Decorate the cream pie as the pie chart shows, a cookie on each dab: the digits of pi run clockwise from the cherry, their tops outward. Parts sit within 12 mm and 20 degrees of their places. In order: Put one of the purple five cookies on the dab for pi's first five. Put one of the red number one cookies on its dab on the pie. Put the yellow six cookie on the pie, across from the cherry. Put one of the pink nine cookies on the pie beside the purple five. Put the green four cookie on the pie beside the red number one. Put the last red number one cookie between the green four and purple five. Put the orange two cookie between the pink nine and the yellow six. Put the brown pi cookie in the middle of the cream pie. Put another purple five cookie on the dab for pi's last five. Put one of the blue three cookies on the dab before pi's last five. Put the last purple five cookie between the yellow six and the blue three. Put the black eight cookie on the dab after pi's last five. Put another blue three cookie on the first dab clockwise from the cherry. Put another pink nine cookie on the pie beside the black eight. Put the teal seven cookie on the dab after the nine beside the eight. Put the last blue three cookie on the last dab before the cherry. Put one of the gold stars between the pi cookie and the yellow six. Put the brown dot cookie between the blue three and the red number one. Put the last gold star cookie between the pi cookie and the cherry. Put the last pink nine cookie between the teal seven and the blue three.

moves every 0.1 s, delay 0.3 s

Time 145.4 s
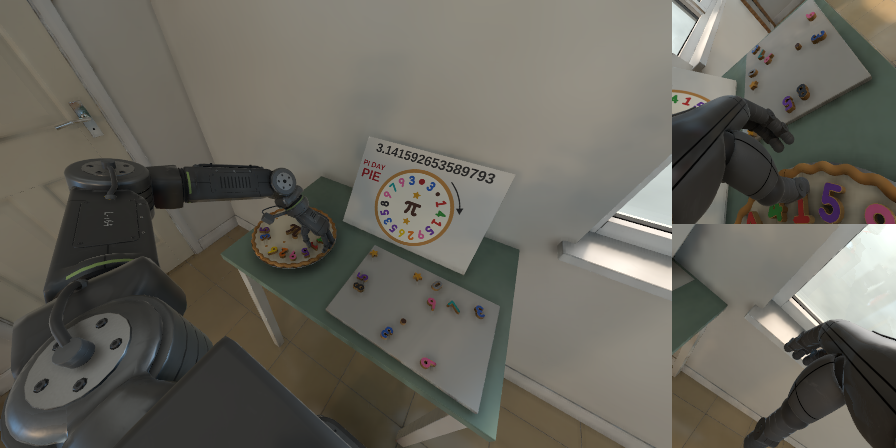C543 R636563283500600500556500583080t513490603i518589604m503590605r489590602l476588586e621527188 L493623358500600500406500535035t513485604i520437605m505437605r491467555l482467550e416553325

L551521477500509499500
L534525484500507500500
L519524490500505500500
L508516495
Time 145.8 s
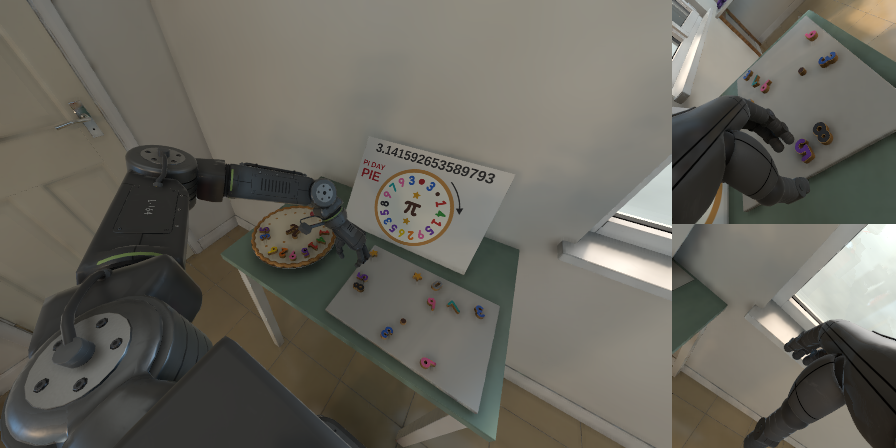C543 R636563283500600500556500583080t513490603i518589604m503590605r489590602l476588586e621527188 L517627348500600500413500549035t513485604i520437605m505437605r491467555l482467550e435553336

L502508498500501499500
L500502499
hold
hold
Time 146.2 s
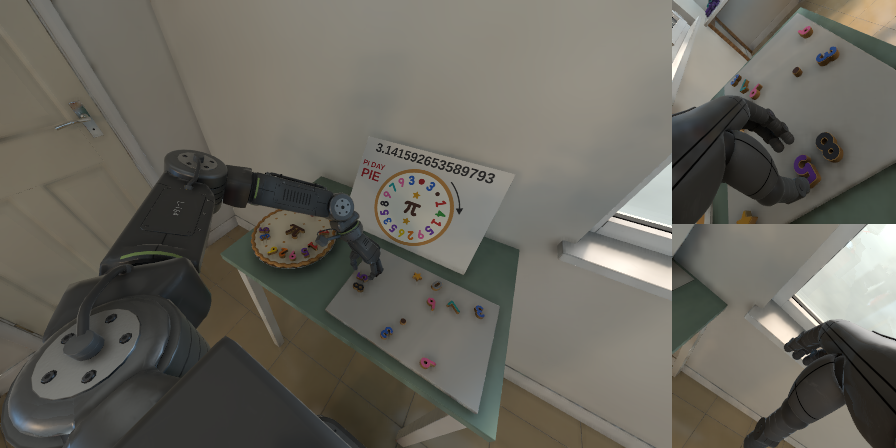C543 R636563283500600500556500583080t513490603i518589604m503590605r489590602l476588586e621527188 L523633345500600500415500553035t513485604i520437605m505437605r491467555l482467550e441557338

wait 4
L498505501t500502500i500497500m500497500
L497511502501501500500
L497513501t500502500m500498500
L498512501
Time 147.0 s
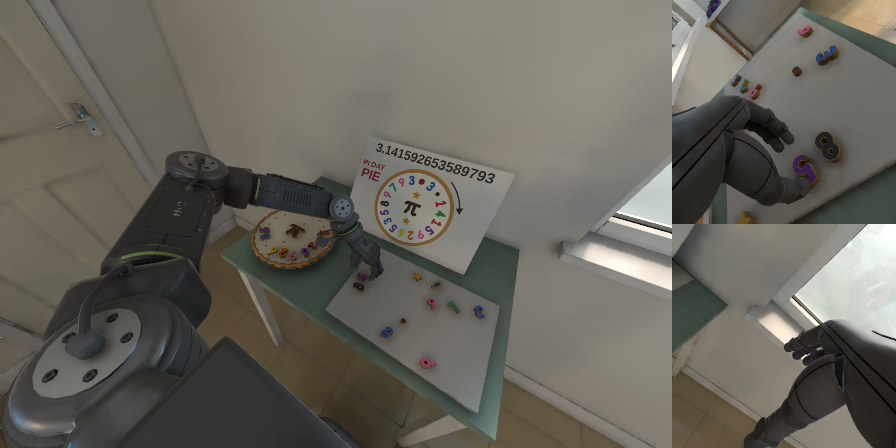C543 R636563283500600500556500583080t513490603i518589604m503590605r489590602l476588586e621527188 L523633345500600500415500552035t513485604i520437605m505437605r491467555l482467550e441557338

L499509500
L499507499
hold
hold
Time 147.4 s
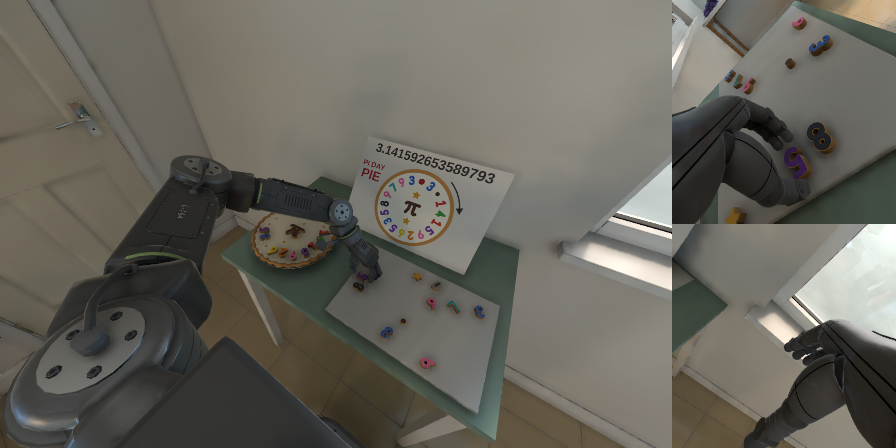C543 R636563283500600500556500583080t513490603i518589604m503590605r489590602l476588586e621527188 L522638346500600500415500553040t513487604i520434605m505434605r491467555l482467550e442559338

hold
Lt500497500i500503500m500503500
Lt500495500i500505500m500505500
Lt500495500i500505500m500505500
Lt500495500i500505500m500505500
Lt500496500i500504500m500504500
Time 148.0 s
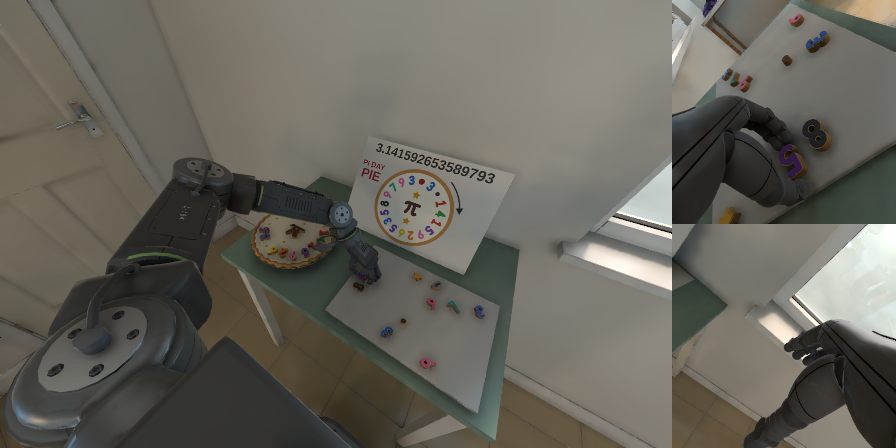C543 R636563283500600500556500583080t513490603i518589604m503590605r489590602l476588586e621527188 L522639346500600500415500553037t513486604i520436605m505435605r491467555l482467550e442560338

Lm500502499l500500499
L499498500t500495499m500502499r500500498l500500498
L498491500500499500500
L495481501500497500500t500493499i499504499m500503500r500500497l501500498e493489499
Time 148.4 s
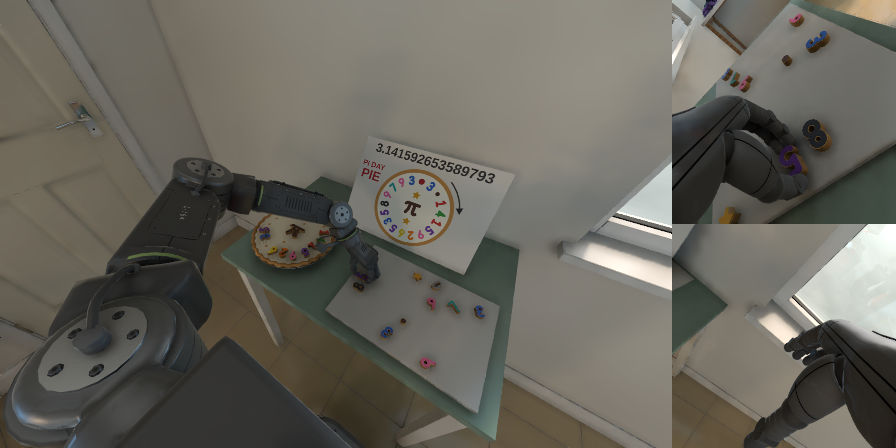C543 R636563283500600500556500583080t513490603i518589604m503590605r489590602l476588586e621527188 L522639346500600500415500553028t513481605i520440606m505440606r491467555l482467550e442560338

L485468504500491500500l501500498e479480495
L472461509500483500500t501495499m500504499r500500498
L455464514500476500500r500499498l500500498
L441472519500472500500
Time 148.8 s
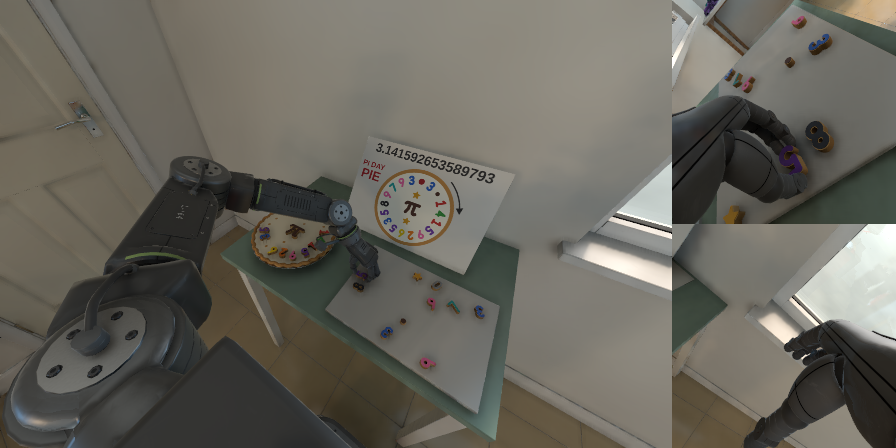C543 R636563283500600500556500583080t513490603i518589604m503590605r489590602l476588586e621527188 L521636346500600500415500552027t513480604i520441606m505441605r491467553l482467548e441559337

L432484522499471500500
L428493524499470500500
L427498525500470500500t500494499m500502500r500499499l500499499
L427500525500470500500
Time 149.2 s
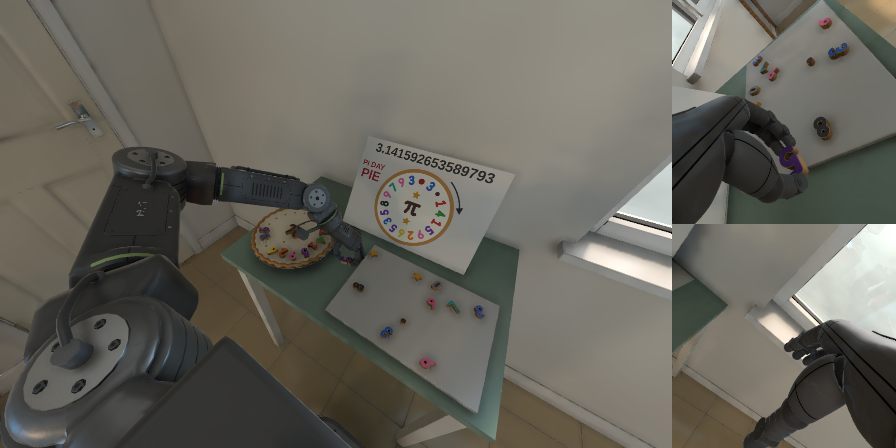C543 R636563283500600500556500583080t513490603i518589604m503590605r489590602l476588586e621527188 L508624351500600501404500530027t513481604i520442605m505442605r492466551l482467546e425552331

L426500525500470501500
L427500524500470501500
L431501522500472501500e477507465
L438503520500475501500e482507471
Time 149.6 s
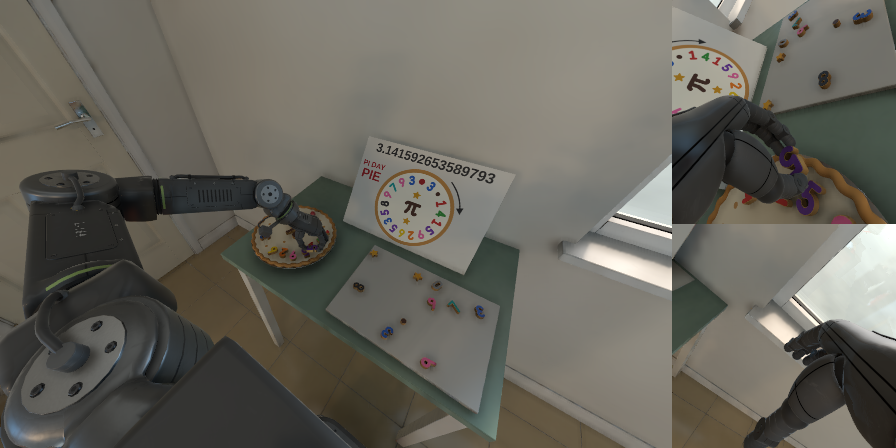C543 R636563283500600500556500583080t513490603i518589604m503590605r489590602l476588586e621527188 L484623359501600500400501494027t513481604i520442605m505441605r492465550l482466545e406554316

L453507516500480501500
L467509511500485501500
L482507506
L493504502501496500500
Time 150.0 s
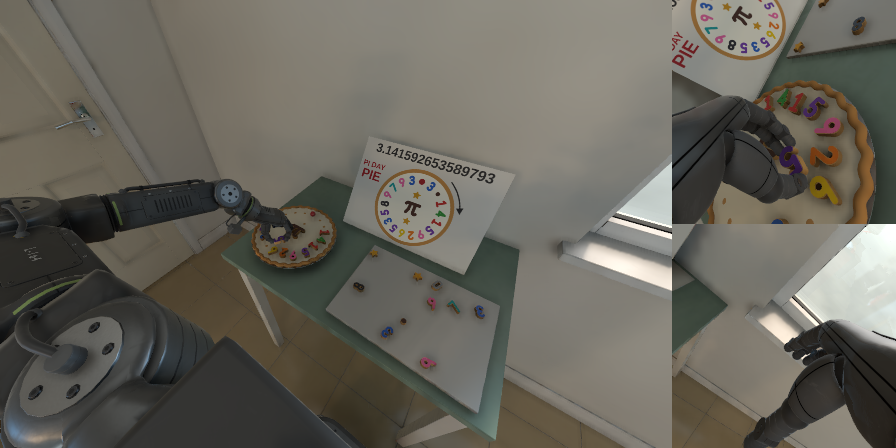C543 R636563283500600500556500583080t513490603i518589604m503590605r489590602l476588586e621527188 L460623368500600500408500461027t513481604i520442605m505441606r492465550l482466545e397556303

hold
hold
hold
hold
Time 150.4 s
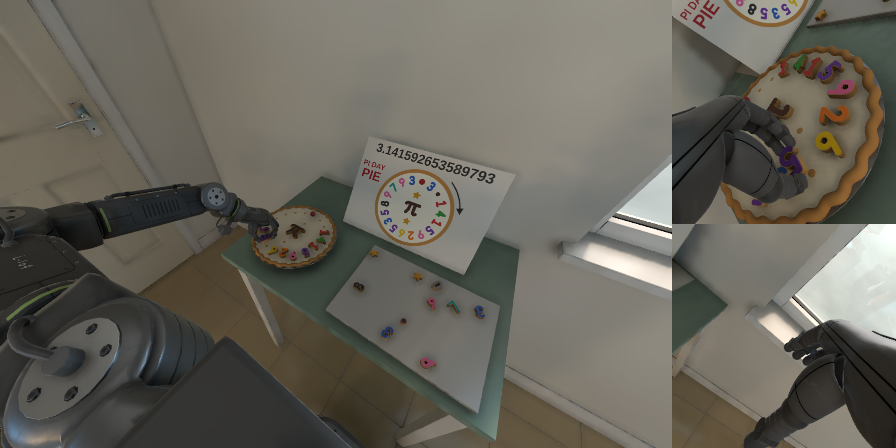C543 R636563283500600500556500583080t513490603i518589604m503590605r489590602l476588586e621527188 L451626371500600500414500449027t513481604i520442605m505441606r492465550l482466545e395557300

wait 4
L501504498
L502509498
L502512498
L501511498
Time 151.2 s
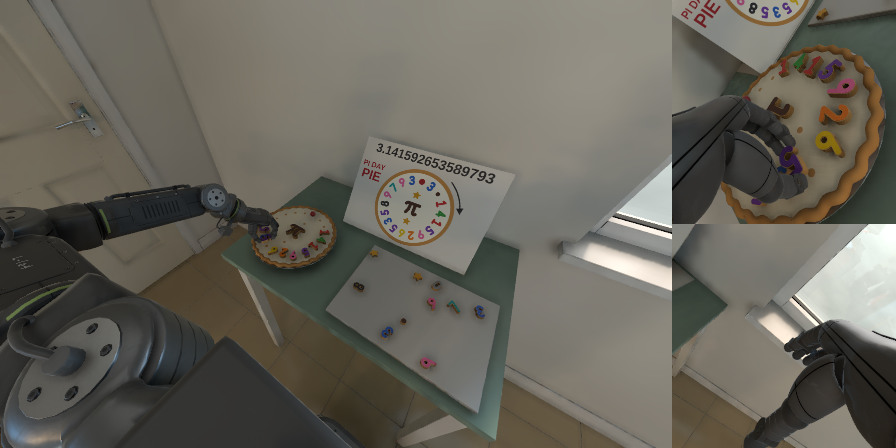C543 R636563283500600500556500583080t513490603i518589604m503590605r489590602l476588586e621527188 L451626371500600500414500448027t513481604i520442605m505441606r492465550l482466545e396557300

L500509498
L500506498
hold
hold
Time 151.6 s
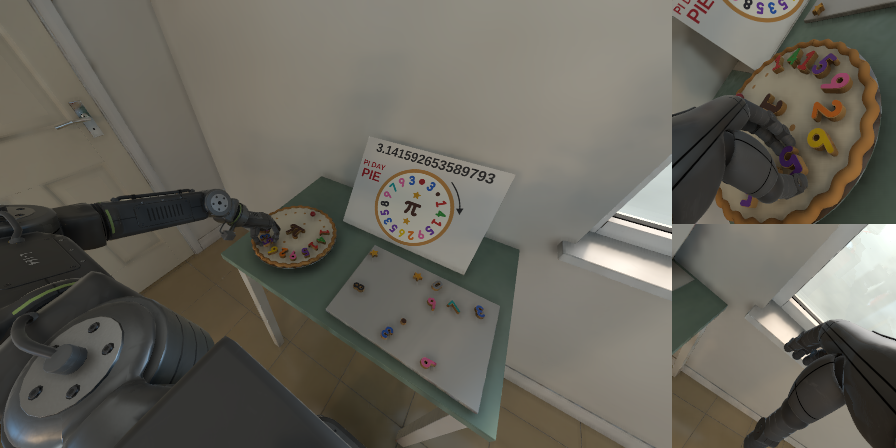C543 R636563283500600500556500583080t513490603i518589604m503590605r489590602l476588586e621527188 L452630370500600500414500448027t513481604i520442605m505441606r492465550l482466545e396556302

hold
L500499499t499495499i500502500
L500498499t500498500i500501500m500501500
Lt500501500i500499500m500499500
L500497499t501502500i500499500m500499500
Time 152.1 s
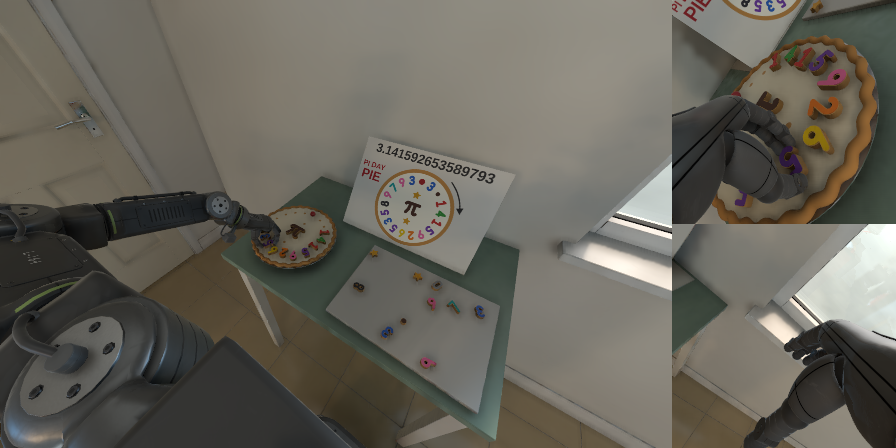C543 R636563283500600500556500583080t513490603i518589604m503590605r489590602l476588586e621527188 L452631370500600500414500448027t513481604i520442605m505441606r492465550l482466545e396556302

Lt500502500i500498500m500498500
L500497499t500503500i500497500m500497500
L499494499t500503500i500496500m500496500
L499490499t500502500r500501502l500501502
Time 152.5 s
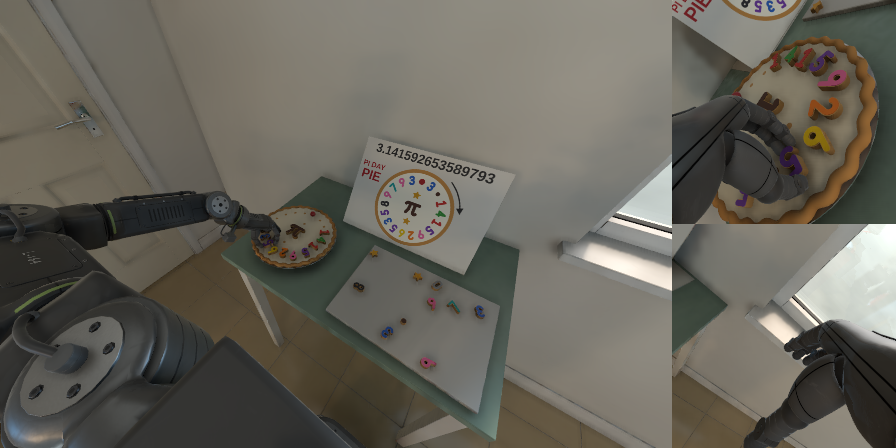C543 R636563283500600500556500583080t513490603i518589604m503590605r489590602l476588586e621527188 L452631370500600500414500448029t513482605i520440606m505440606r492465550l482466545e396556302

L500485500r500502503
L502483498l501501503
L512483494r500501502l501501502
L524487487500501501500r500500502
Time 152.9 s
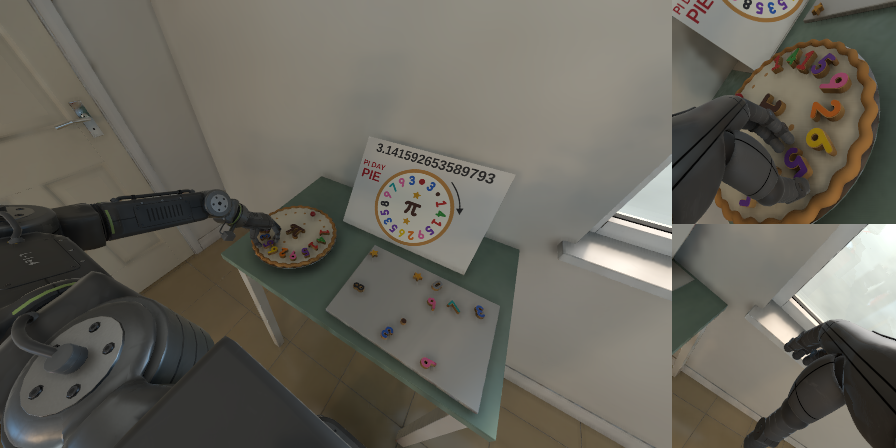C543 R636563283500600500556500583080t513490603i518589604m503590605r489590602l476588586e621527188 L452629370500600500414500448036t513485605i520437606m505436606r492466551l482467546e396556301

L539491480l500500502
L551494474500501500500l500500501
L559497470r500499501
L563498468500501499500l500500501
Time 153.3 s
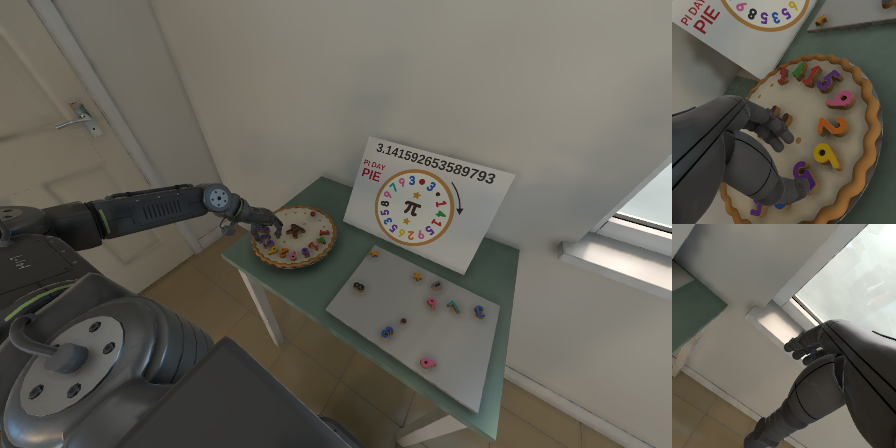C543 R636563283500600500556500583080t513490603i518589604m503590605r489590602l476588586e621527188 L457624368499600500414500449037t513485605i520436606m505436606r492467554l482468548e396556301

L564499467
L564499466499502499500
L564499467
L564499467e538497542
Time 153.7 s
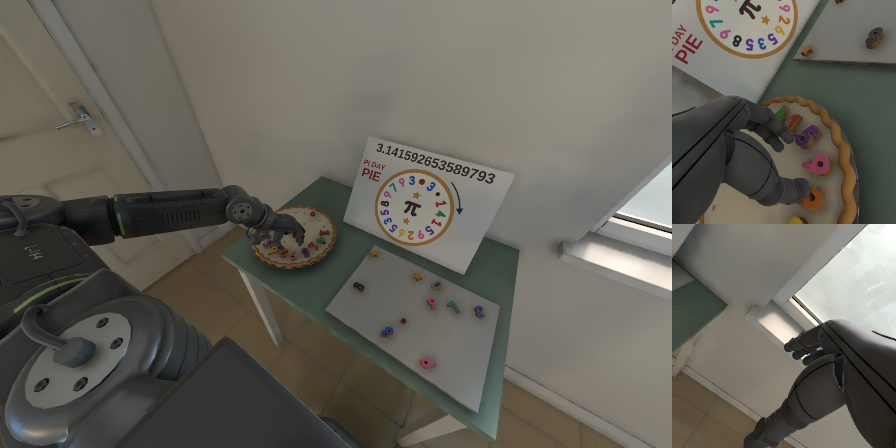C543 R636563283500600500556500583080t513490603i518589604m503590605r489590602l476588586e621527188 L477623358499600501414499450037t513485605i520436606m505436606r492466555l482468550e400554308

L564502467500501499500e545496543
L562505468
L554514472
L545521476
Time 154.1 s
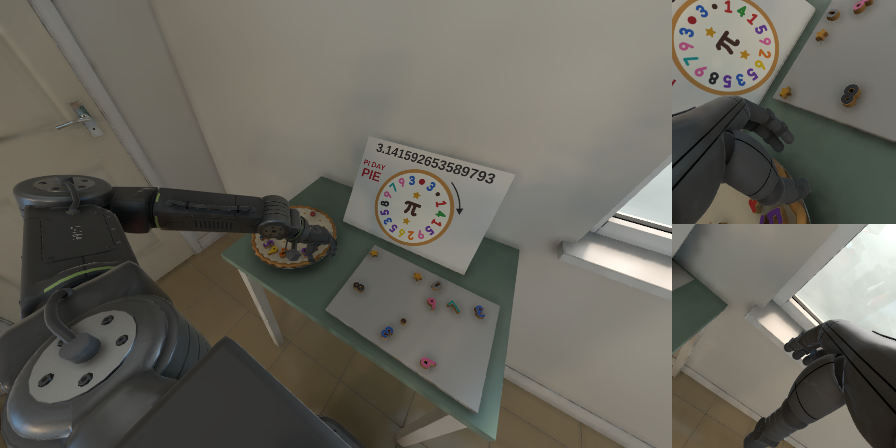C543 R636563283500600500556500583080t513490603i518589604m503590605r489590602l476588586e621527188 L500623347499600500413499451037t513485605i520436606m505436606r492466555l482468550e412554322

L530524484500501499500
L517522490
L506515495
hold
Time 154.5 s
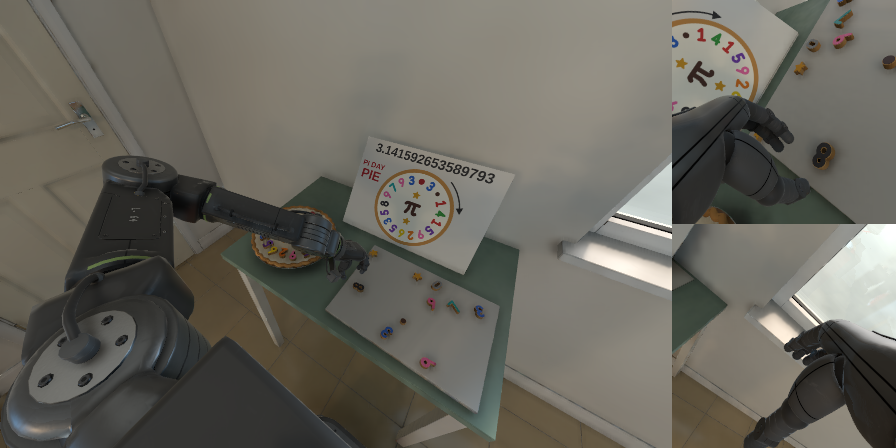C543 R636563283500600500556500583080t513490603i518589604m503590605r489590602l476588586e621527188 L516627339499600500412499452037t513485605i520436606m505436606r492466555l482468550e425555331

hold
hold
L500499500
hold
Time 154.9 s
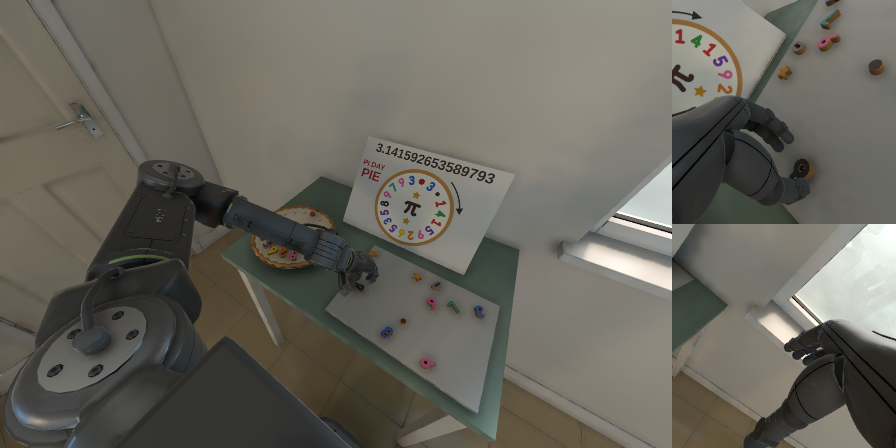C543 R636563283500600500556500583080t513490603i518589604m503590605r489590602l476588586e621527188 L521633336500600500412500453037t513485605i520436606m505436606r492466555l482468550e431559334

L499502500t500498500i500502500m500502500
L498508501500501500500t500495499i500503499m500504499l500500499
L498512502t500498500i500503500l500499500
L498513502t500498500i500502500
L498511501501501500500t500494499i500503499m500503499r500500499l501500499
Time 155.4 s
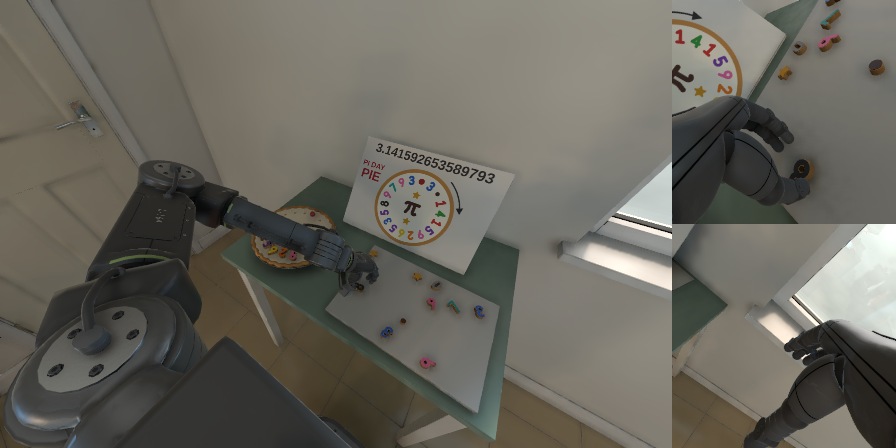C543 R636563283500600500556500583080t513490603i518589604m503590605r489590602l476588586e621527188 L521634336500600500412500453035t513485605i520437606m505437606r492466555l482468550e431559334

L499508500t500499500i500501500m501500500r500500501l501500500
L499505499t500495499i500503499m500503499r500500499l500500499
Lt500502501i500499501m500499501r500500501l500500501
hold
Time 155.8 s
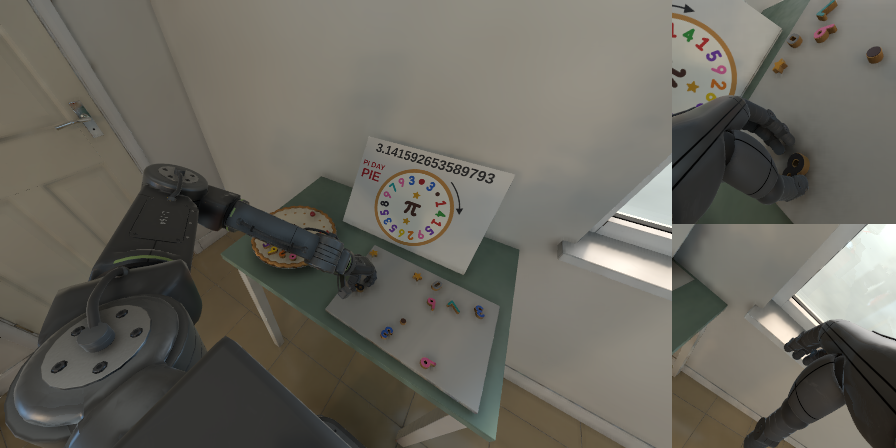C543 R636563283500600500556500583080t513490603i518589604m503590605r489590602l476588586e621527188 L520637337500600500411500454029t513481604i520440605m505440605r492466555l482467550e432561334

hold
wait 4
L499500500
hold
hold
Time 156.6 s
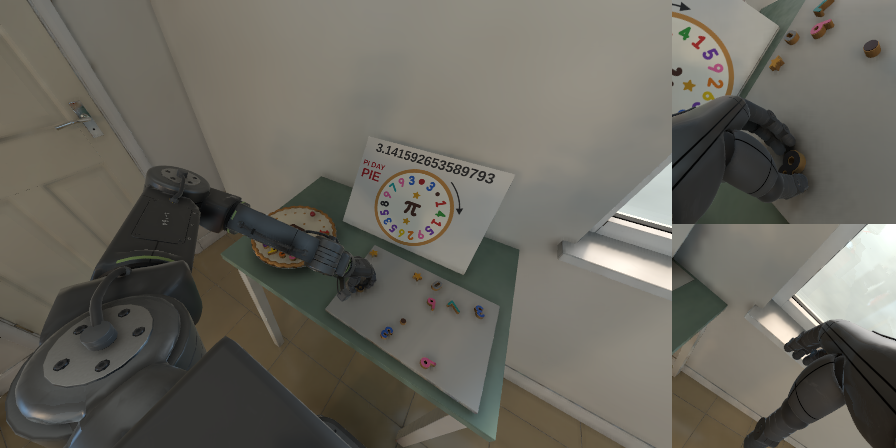C543 R636563283500600500556500583080t513490603i518589604m503590605r489590602l476588586e621527188 L520639337500600501411500454029t513481605i520440606m505440605r492466556l482467550e432562334

hold
Lt500494500i500506500m500505500
L499499499
Lt500494500i500507500m500505500
Lt500495500i500505500m500505500
Lt500495499i500504499m500503499r500500499l500500499
Lr500500497l500500498
L498495500t501494498i499505499m500503499e501494501
